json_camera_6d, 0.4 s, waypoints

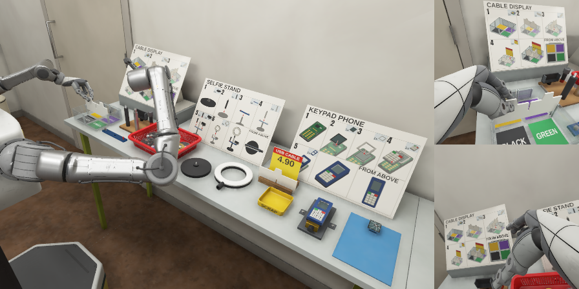R -285 -272 1215, -46 9 88, 77 -46 45, 104, tips 9 -10 133, 25 112 135, 7 113 135, -11 113 131. L -671 -242 1483, 49 85 20, -55 48 -68, 0, tips 17 -44 135, 26 -58 136, 7 -58 135, -11 -47 60. Base. Camera 705, 5 -85 -52
{"right": {"position": [-0.285, -0.272, 1.215], "rotation": [-0.447, -0.884, -0.138, 0.769, -0.458, 0.446], "gripper": 0.104, "thumb": [0.009, -0.010, 0.133], "index": [0.025, 0.112, 0.135], "middle": [0.007, 0.113, 0.135], "ring": [-0.011, 0.113, 0.131]}, "left": {"position": [-0.671, -0.242, 1.483], "rotation": [0.670, -0.225, -0.707, -0.553, 0.483, -0.679], "gripper": 0.000, "thumb": [0.017, -0.044, 0.135], "index": [0.026, -0.058, 0.136], "middle": [0.007, -0.058, 0.135], "ring": [-0.011, -0.047, 0.060]}, "base": [0.000, 0.000, 0.000]}

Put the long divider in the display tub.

{"right": {"position": [-0.285, -0.272, 1.216], "rotation": [-0.448, -0.883, -0.138, 0.769, -0.459, 0.445], "gripper": 0.104, "thumb": [0.009, -0.010, 0.133], "index": [0.025, 0.112, 0.135], "middle": [0.007, 0.113, 0.135], "ring": [-0.011, 0.113, 0.131]}, "left": {"position": [-0.671, -0.238, 1.486], "rotation": [0.671, -0.224, -0.707, -0.553, 0.483, -0.678], "gripper": 0.000, "thumb": [0.017, -0.059, 0.129], "index": [0.024, -0.049, 0.132], "middle": [0.006, -0.053, 0.132], "ring": [-0.011, -0.047, 0.060]}, "base": [0.000, 0.000, 0.000]}
